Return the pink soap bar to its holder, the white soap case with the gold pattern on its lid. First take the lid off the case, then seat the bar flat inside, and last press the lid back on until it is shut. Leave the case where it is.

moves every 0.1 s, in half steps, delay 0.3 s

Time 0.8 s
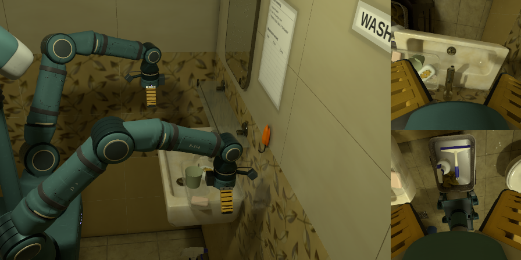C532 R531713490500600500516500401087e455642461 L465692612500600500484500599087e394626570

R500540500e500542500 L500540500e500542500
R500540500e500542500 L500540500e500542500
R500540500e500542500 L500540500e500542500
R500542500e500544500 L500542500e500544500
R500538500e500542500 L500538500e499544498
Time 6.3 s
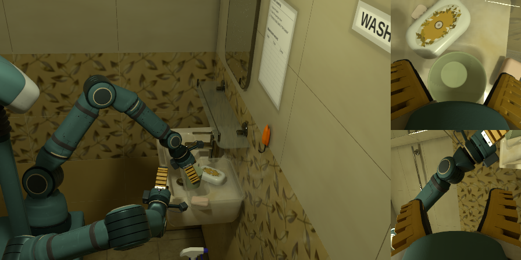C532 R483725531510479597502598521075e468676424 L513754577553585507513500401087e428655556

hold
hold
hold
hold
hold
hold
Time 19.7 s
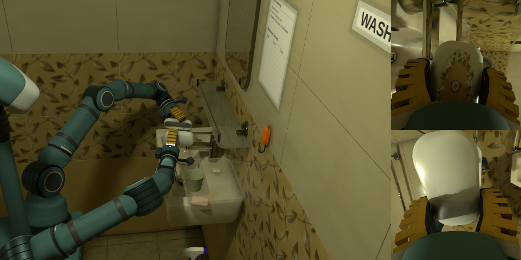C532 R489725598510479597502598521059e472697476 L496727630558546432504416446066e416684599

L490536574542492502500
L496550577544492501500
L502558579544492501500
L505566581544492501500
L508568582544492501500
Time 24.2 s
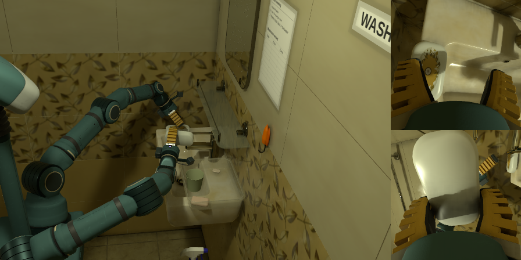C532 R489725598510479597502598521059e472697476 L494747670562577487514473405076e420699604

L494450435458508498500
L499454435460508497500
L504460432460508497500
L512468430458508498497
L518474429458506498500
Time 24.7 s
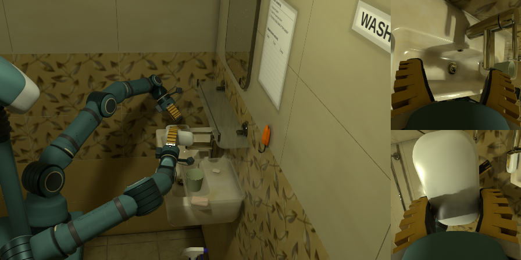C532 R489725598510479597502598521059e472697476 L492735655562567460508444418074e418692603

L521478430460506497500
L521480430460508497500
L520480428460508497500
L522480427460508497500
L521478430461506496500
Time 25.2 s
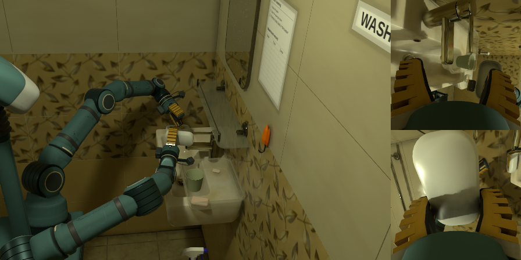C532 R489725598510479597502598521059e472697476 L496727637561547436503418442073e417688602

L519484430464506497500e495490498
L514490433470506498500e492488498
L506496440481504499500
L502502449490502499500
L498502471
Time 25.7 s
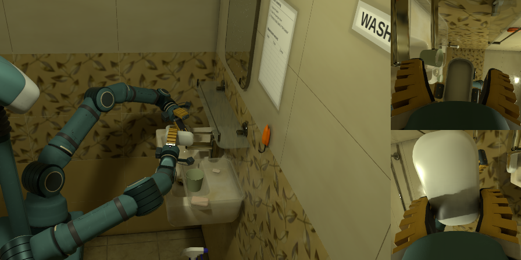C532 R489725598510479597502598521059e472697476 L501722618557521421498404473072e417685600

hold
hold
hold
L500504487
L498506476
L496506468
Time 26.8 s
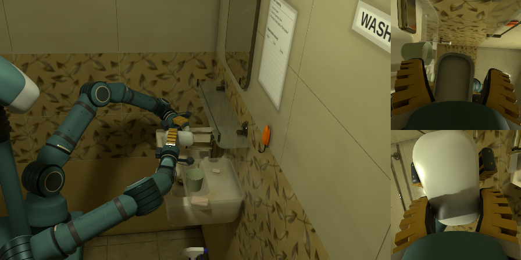C532 R489725598510479597502598521059e472697476 L501724604556515419497402479072e414678597

hold
L501500502500500500462
hold
L500500500
hold
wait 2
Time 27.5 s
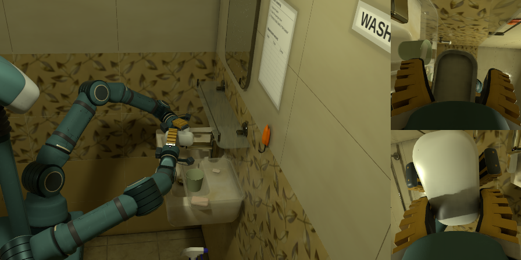C532 R489725598510479597502598521059e472697476 L501724601556515419497402479072e413677596

hold
hold
hold
hold
R500500500500500500515
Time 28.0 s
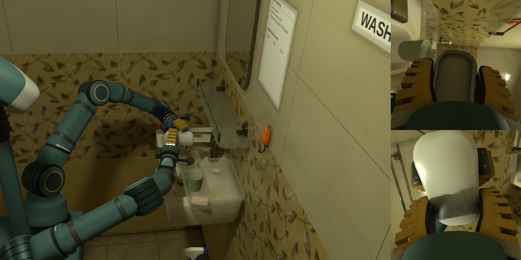C532 R489725598510479597502598521058e472697476 L500724601556515419497402479056e413677596

hold
hold
hold
hold
hold
hold
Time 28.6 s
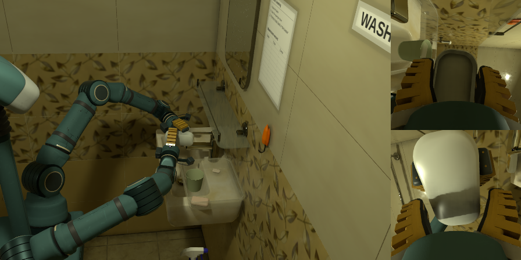C532 R489725598510479597502598521075e472697476 L500724601556515419497402479057e413677596

hold
R499502489
R497506470
R496508450
R494510435
R492508422e516482437
R493504411
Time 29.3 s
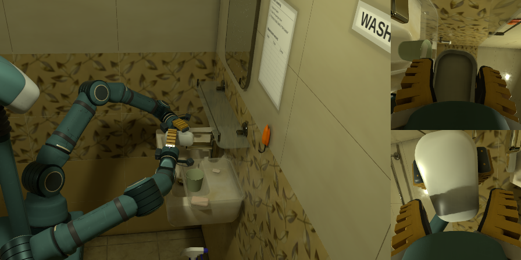C532 R489726595510479597502598521075e472696474 L500724601556515419497402479057e413677596

R492498402
R491498398
R489496392 L507506496508502498500
R489496392 L519518490522504495500
R491496391 L534528484536506492500
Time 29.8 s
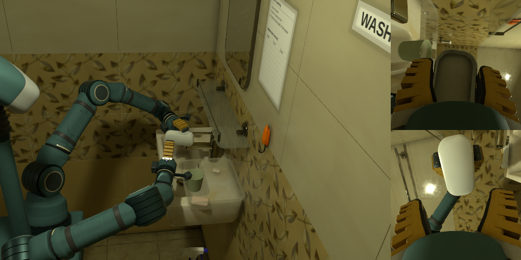C532 R486727572510479597502598520075e475688453 L500724601556515419497402479057e413677597

R489496392e485472413 L541536480544508490500
R490494389e479472411 L545540478549510489500
R489494392 L545540478551510489500
R489496392 L545538478552510488500
R490496394 L545538478551508489500
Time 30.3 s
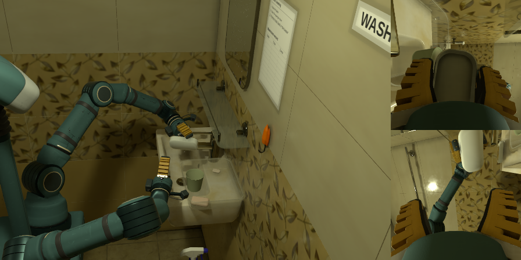C532 R484727546510480597502598520075e473681436 L506730598554530421490409459057e417677595

R491494391 L545538478551508489500
R491494391 L545538478552510488500
R489496392 L543532483551514486500
R489496392 L544526490553518485500
R491496398 L543520495553520485500
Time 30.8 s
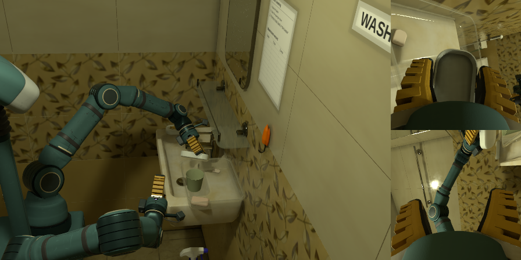C532 R481725518510479597502598520075e463673415 L518740593552557436476438425057e425676589

R493496411 L542514493553522485500
R494498435 L541514492546518484500
R497498470 L536516487533510485500
R501500493 L529526487521504489500
L518534488
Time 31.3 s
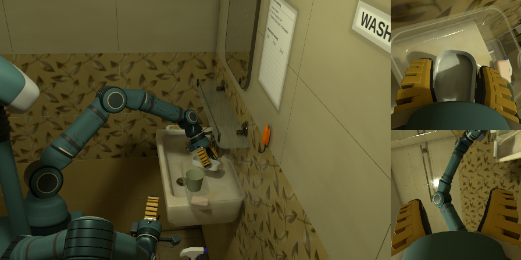C532 R478724490510479597502598520075e448665400 L531747589553576461455487412057e433675581

L510540490502498499500
L506540494
L504538498498498501500
L502534499
L502526499
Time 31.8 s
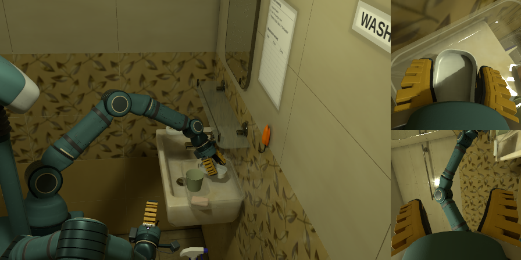C532 R478724488510479597502598521075e448665400 L536754587557576470452501412057e436678579

L502520499
L501510502
L498508501
hold
hold
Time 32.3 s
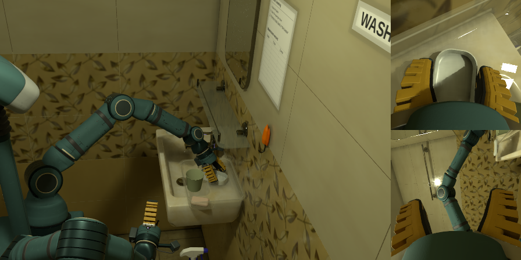C532 R478724488510479597502598521075e448665400 L537761586557576470452501412057e439682581

L498506501499500503510
L500504500
L500502500
hold
L500496500
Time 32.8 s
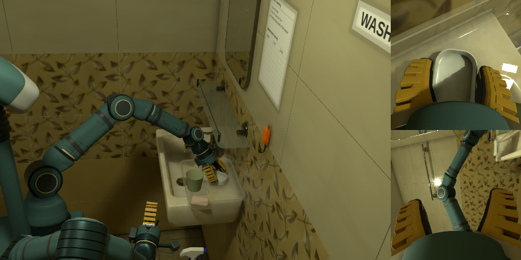C532 R478724488510479597502598521075e448665400 L537761586557577470452500412058e439682580

L500494500
R500500500 L500478500500498500500
L496458497502498499494
L495442487504496498500
L495442473505494502460
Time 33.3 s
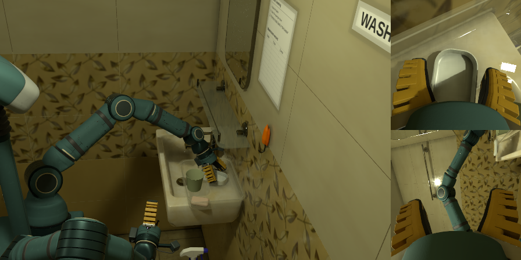C532 R478724488510479597502598521075e448665400 L537761586556577469453500412069e439682580

L497458445507490508460
L497476420505484513460
L492492405504476516461
L483498398502470517500
L466500400502462517500
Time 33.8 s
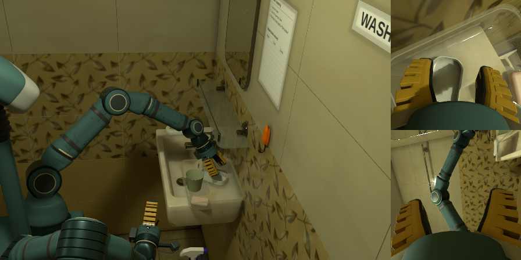C532 R478724488510479597502598521075e448665400 L536749578556579476458502409035e437669570

L452502412500458513500
L443508428499462512500
L446516454500474509500
L461524478
L477528494502500504500
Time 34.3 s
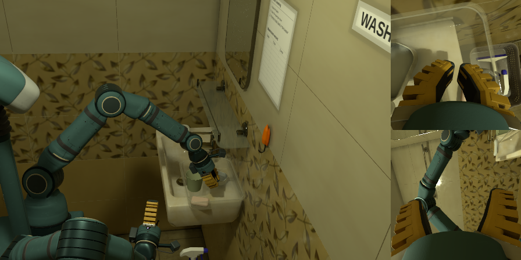C532 R478724488510479597502598521075e448665400 L530748556550586491484499401007e436658549

L488532502
L494532501
L496528500
L498522501
L500518500
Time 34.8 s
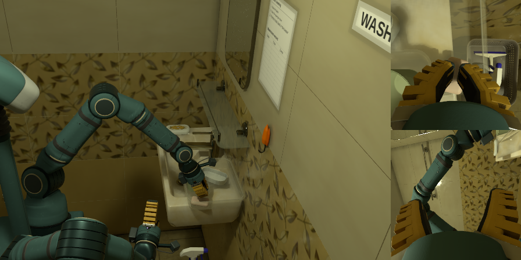C532 R478724488510479597502598521075e448665400 L521754550547588497494500400007e435655542

L500516500
hold
L500506500
hold
hold
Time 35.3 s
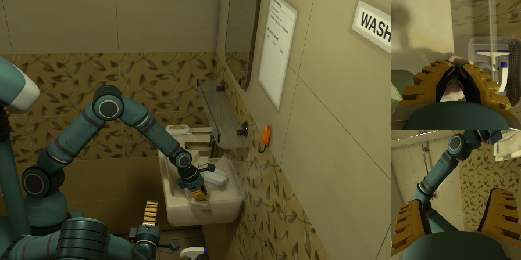C532 R478724488510479597502598521075e448665400 L520759550547588497494500400007e437657543

L510504501501500502500
L518504504501498502500
L527502508501496502500
L528502510501494502500
L532502512501490502500
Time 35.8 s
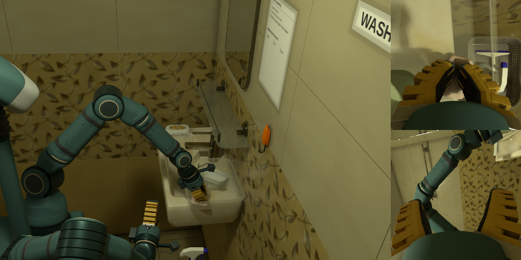C532 R478724488510479597502598521075e448665400 L521759550547588497495499400007e438658543

L530502513501488502500
L527502517502488504500
L526504518501486502500
L527504520501484502500e523522467
L525504521501482502500e524524464
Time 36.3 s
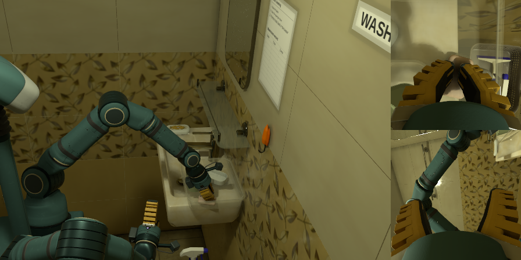C532 R478724488510479597502598521075e448665400 L528759553545589501502500400007e443662538

L523504522501482502500e523522467
L519502519501484502500e519518476
L513496511502492499500e511510483
L513490502501500497540e501504490
L515484499501508493540
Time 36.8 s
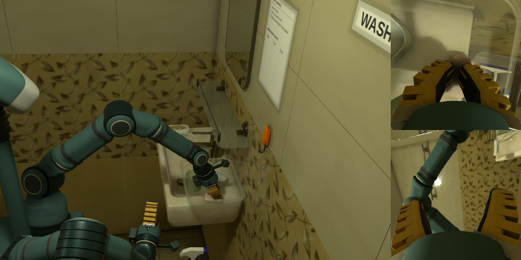C532 R478724488510479597502598521075e448665400 L534760558543590506515500401008e448667532

L521486498501512490540
L524488498502514487540
L521492498503512489540
L512494501
L504498500501502497500
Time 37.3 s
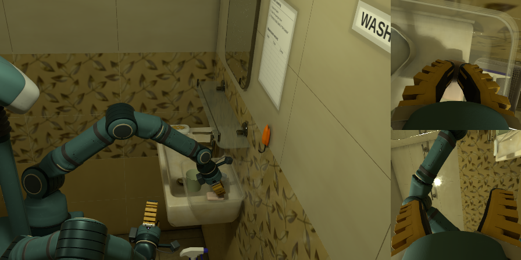C532 R478724488510479597502598521075e448665400 L539757559547588506512500401017e449668533

hold
hold
hold
hold
L500510500500502500500
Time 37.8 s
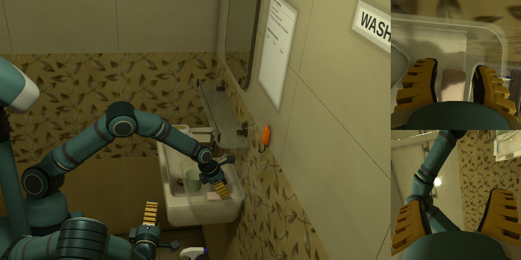C532 R478724488510479597502598521075e448665400 L541756558551586505508500400050e449668535

L500522500
L500528500
L501528497
L501524497
L500520500
hold
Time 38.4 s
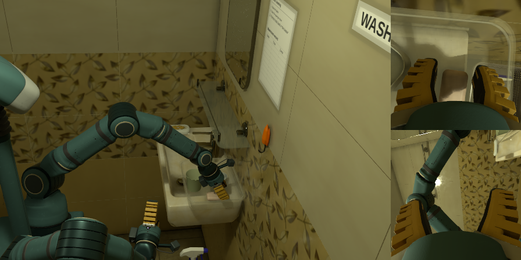C532 R478724488510479597502598521075e448665400 L541760558551586504508500400050e450669536

hold
hold
L500500500500502500472
hold
hold
hold
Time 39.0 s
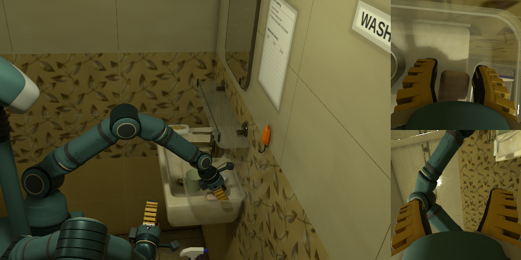C532 R478724488510479597502598521075e448665400 L541763558551586504508500400050e451671537

hold
hold
hold
hold
hold
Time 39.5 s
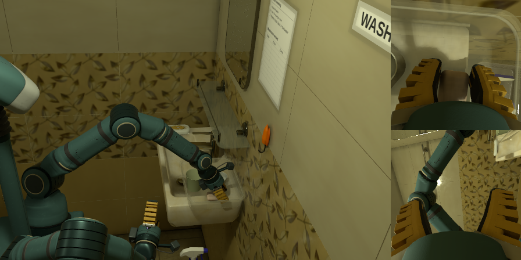C532 R478724488510479597502598521075e448665400 L541763558551586504507500400040e451671537

hold
L500494500
L500480500
L500466500
L502460499
L500470500
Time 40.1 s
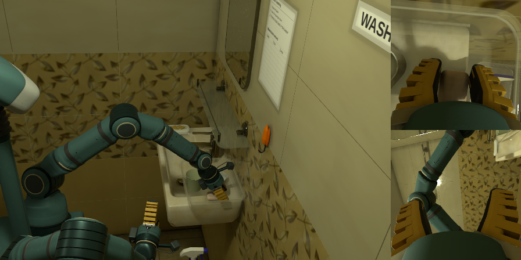C532 R478724488510479597502598521075e448665400 L541762558551586504507500400040e450670537

hold
L500496500
hold
hold
L499494519496510493500
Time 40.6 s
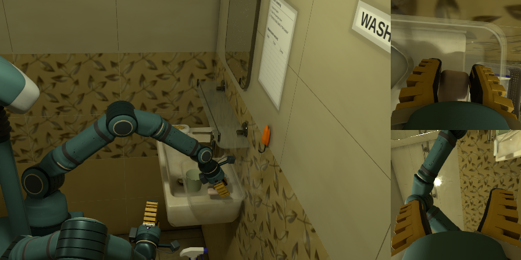C532 R478724488510479597502598521075e448665400 L541756558551586504507500400040e448668535

L499486539495522487500
L496480559494532481500
L497478561492536477500
L495478562493538474500
L494480565492538473500
L492488561494538472500
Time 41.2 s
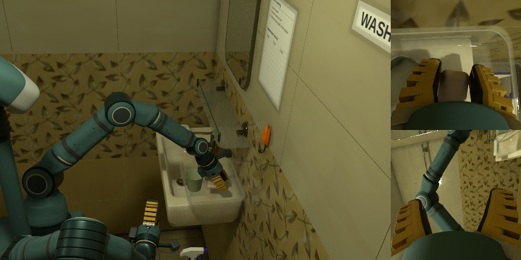C532 R478724488510479597502598521075e448665400 L541753566559580492490498400040e445667550

L492494561495536473500
L494506549495528478500
L496516534495520482500
L499526519498510488500
L500530509500504496500
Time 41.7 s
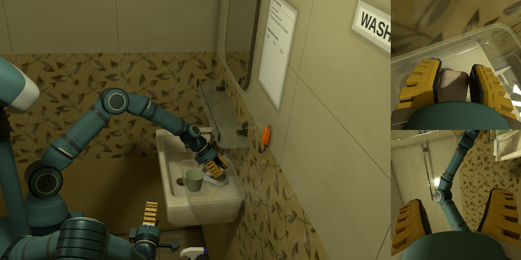C532 R478724488510479597502598521075e448665400 L539751583569564466457499410040e433678583

L501526502
L500520500
hold
hold
L500502500
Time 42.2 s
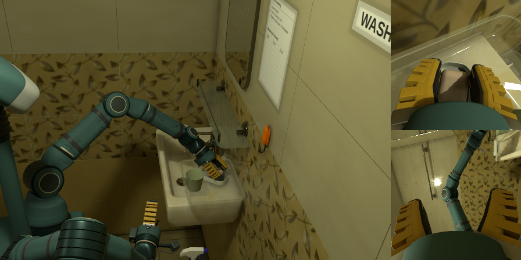C532 R478724488510479597502598521075e448665400 L539757585571560462453500412040e433685588

hold
L500502500499500498511
hold
hold
hold
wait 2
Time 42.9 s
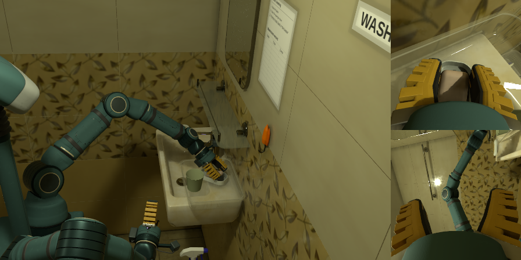C532 R478724488510479597502598521075e448665400 L539757585571559462453500412040e433685589

L500496500
L492482502
L481468508503500501500
L460460524507500501500
L441462534510500501504
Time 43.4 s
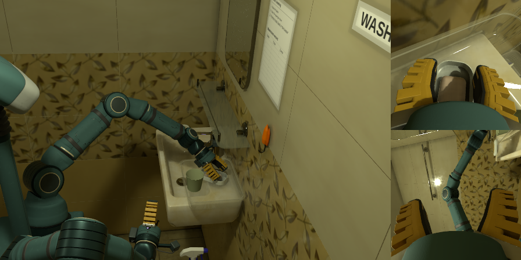C532 R478724488510479597502598521075e448665400 L539757585571559462453500412051e433685589

L424464545513498502500
L415462544511494503507
L413452536503484505500
L416444525493474508500
L423442521488468511500
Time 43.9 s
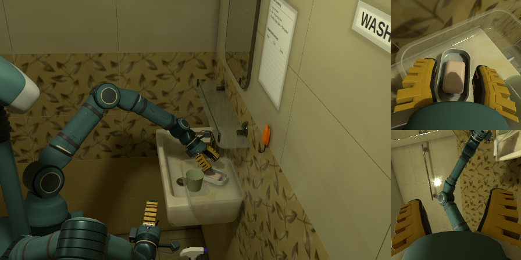C532 R478724488510479597502598521075e448665400 L525747593571563468454507412059e419671588

L433448527486466512505
L451470549490470510500
L466494575495476507503
L479514596499484507500
L485524603501488506504
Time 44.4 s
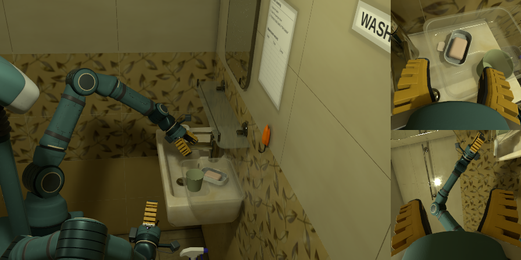C532 R478724488510479597502598521075e448665400 L505734601572567481477498403066e404657581

L487526607503488505500e517536536
L486528610503488505500
L487528607503488505500
L489530606503488505500
L492532602503488505500
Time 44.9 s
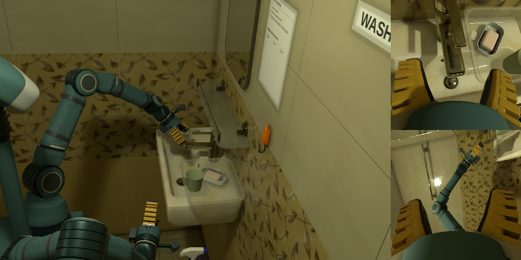C532 R478724488510479597502598521075e448665400 L500738626570571491490497401075e407663588

L493536604502486504500
L494538606502484504500
L493538604502484504500
L493536604502486504500
L493536604502486504500
